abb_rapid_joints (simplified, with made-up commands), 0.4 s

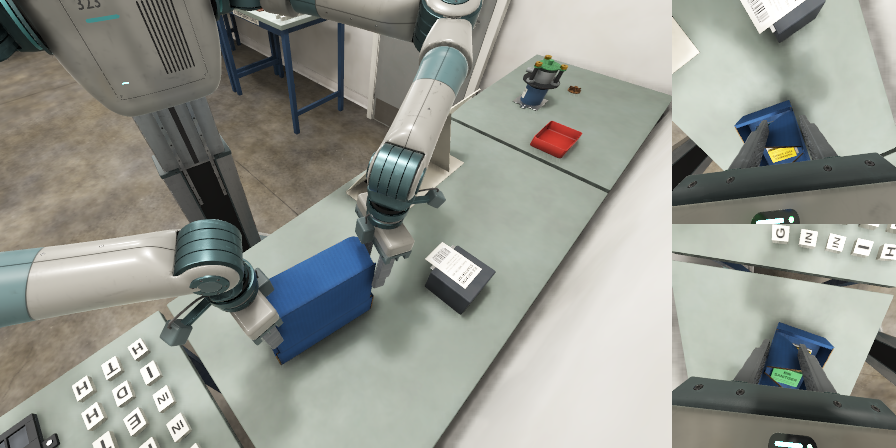R joints 76 21 -90 91 -102 82 -30, 618 -44 171, 0 6 -100, -99 -17 -1, 53. L joints 85 37 -103 96 -94 71 -44, 624 197 170, -1 -7 -100, 98 -22 1, 58. Torso joints 908. Base. Camera 856 -40 723, -53 34 -78, 55 84 -1
T_ROB_R: MoveAbsJ [76.2,21.5,-89.6,91.4,-101.9,82.1,-29.7], v10, fine, tool0;
T_ROB_R: g_MoveTo 52.9;
T_ROB_L: MoveAbsJ [85.3,37.5,-103.4,95.9,-93.6,71.0,-43.6], v10, fine, tool0;
T_ROB_L: g_MoveTo 58.1;
Set_torso [907.9];
Set_base [0.0,0.0,0.0];

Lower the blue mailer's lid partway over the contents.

T_ROB_R: MoveAbsJ [75.1,22.8,-90.6,97.6,-103.8,81.5,-28.0], v80, fine, tool0;
T_ROB_R: g_MoveTo 42.6;
T_ROB_L: MoveAbsJ [84.5,39.7,-104.2,102.1,-96.3,70.0,-42.7], v80, fine, tool0;
T_ROB_L: g_MoveTo 52.0;
Set_base [0.2,0.1,0.0];
